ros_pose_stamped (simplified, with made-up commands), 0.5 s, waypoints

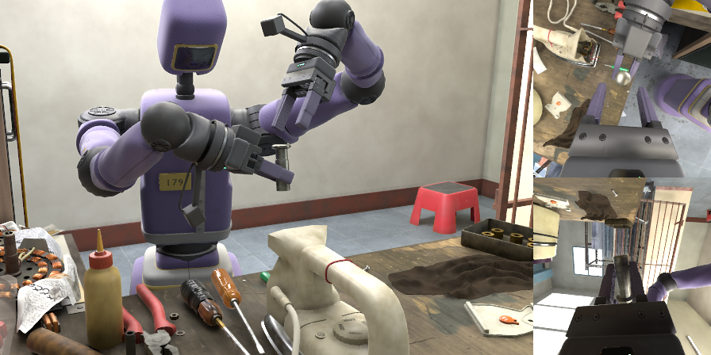R 487 118 155, -14 89 -43, -95 -24 -19, 20. L 465 138 230, 38 -43 -82, -88 -44 -18, 45. Camera 1248 -45 339, -96 18 -23, 18 98 1
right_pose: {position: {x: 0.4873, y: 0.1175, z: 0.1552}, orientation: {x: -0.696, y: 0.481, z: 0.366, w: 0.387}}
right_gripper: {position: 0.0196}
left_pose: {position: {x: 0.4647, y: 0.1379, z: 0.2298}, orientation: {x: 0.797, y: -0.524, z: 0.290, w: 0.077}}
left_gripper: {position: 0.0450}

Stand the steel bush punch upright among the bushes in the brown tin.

right_pose: {position: {x: 0.4851, y: 0.1157, z: 0.1569}, orientation: {x: -0.696, y: 0.481, z: 0.367, w: 0.386}}
right_gripper: {position: 0.0099}
left_pose: {position: {x: 0.4635, y: 0.1369, z: 0.2306}, orientation: {x: 0.797, y: -0.524, z: 0.290, w: 0.077}}
